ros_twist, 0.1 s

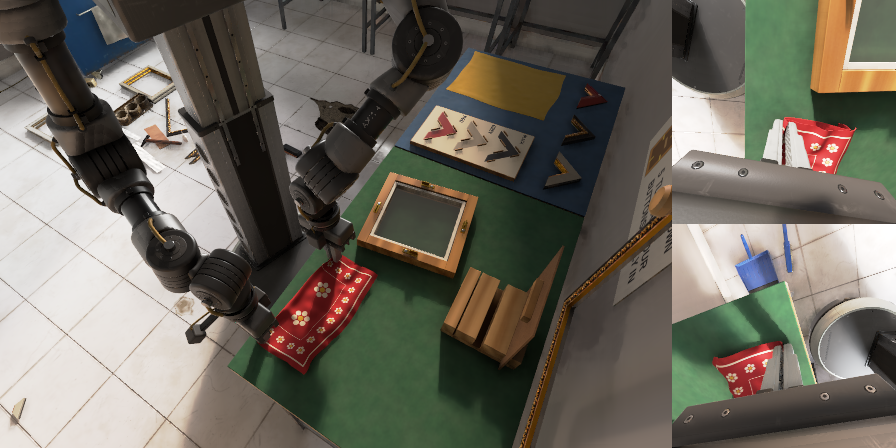R 380 -247 14, 13 3 -99, -96 -23 -14, 2. L 329 -22 14, 13 3 -99, 96 23 14, 7. Base. Camera 695 -268 741, -48 34 -81, 63 77 -5

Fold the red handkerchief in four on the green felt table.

right_twist: {linear: {x: 0.000, y: 0.000, z: 0.000}, angular: {x: 0.00, y: 0.00, z: 0.00}}
right_gripper: {position: 0.001}
left_twist: {linear: {x: 0.004, y: 0.001, z: -0.009}, angular: {x: 0.00, y: 0.00, z: 0.00}}
left_gripper: {position: 0.008}
cmd_vel: {linear: {x: 0.000, y: 0.000}, angular: {z: 0.00}}
